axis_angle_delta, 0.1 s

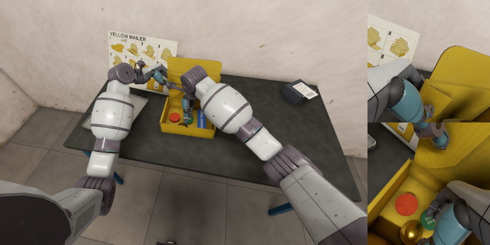R 639 103 836, -46 -1 -89, 89 4 -46, 53, tips 22 22 153, 29 94 155, 7 96 155. L 732 188 965, 6 -79 -61, -99 -12 5, 2, tips 20 -47 150, 28 -68 152, 6 -71 152. Base. Head 11 54. Camera 123 16 1518, 57 11 -81, 20 -98 0

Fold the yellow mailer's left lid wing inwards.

right position: -0.3 -0.2 -1.3; rotation: -0.31 0.95 0.05 1.7; gripper: 6.3; thumb: 0.0 0.0 0.0; index: 0.1 1.9 0.0; middle: -0.1 -0.1 0.0
left position: 0.5 -0.8 -0.2; rotation: 0.42 -0.35 -0.84 0.3; gripper: 0.0; thumb: 0.3 -2.3 -0.9; index: 0.0 1.7 -0.7; middle: 0.0 0.9 -0.3
